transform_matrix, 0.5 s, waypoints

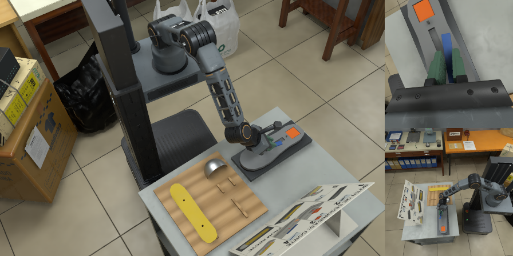R 224 -539 103, 68 -10 -72, -13 -99 2, 15. Base. Camera -309 -1135 1301, 21 54 -81, 90 -43 -5
matrix: 0.720 -0.128 0.682 0.224 -0.081 -0.992 -0.100 -0.539 0.689 0.017 -0.724 0.103; gripper: 0.015
base: 0.000 0.000 0.000

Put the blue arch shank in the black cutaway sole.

matrix: 0.740 0.122 0.661 0.260 0.092 -0.993 0.080 -0.521 0.666 0.002 -0.746 0.093; gripper: 0.007
